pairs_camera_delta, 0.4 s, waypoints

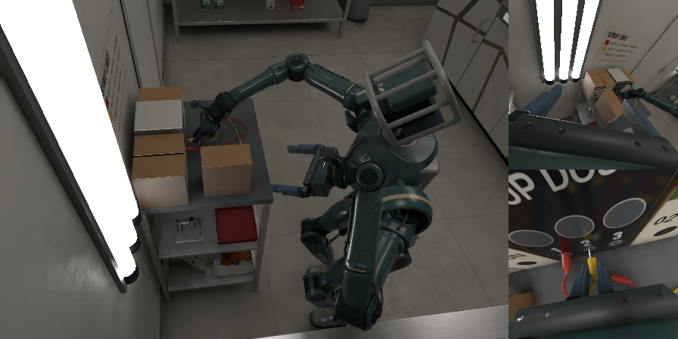R -233 -125 1540, -60 58 55, -14 -75 64, 15. L 71 -3 922, -85 -7 52, 38 -76 52, 110. Base. Camera 1178, 5 -63 -77

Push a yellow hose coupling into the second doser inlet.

R: position x=-18 y=+1 z=-2 rotation rx=+0.0 ry=+0.0 rz=+0.3 grip=-15 | L: position x=-1 y=+0 z=+0 rotation rx=+0.0 ry=+0.1 rz=+0.0 | base forward=+0 left=+0 turn_left=+0.0
